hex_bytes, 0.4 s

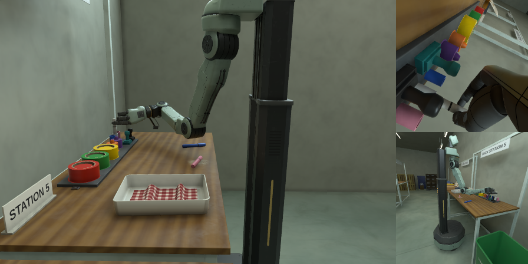R -439 285 1506, -96 21 16, -18 -5 -98, 3, tips 20 41 148, 21 72 150, 8 54 76, -13 51 67. Base. Camera 1246, 0 22 98, 100 -1 0

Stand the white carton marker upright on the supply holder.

7F780A7FB800800800F697F17458367E88B0836800800800800800800800800800
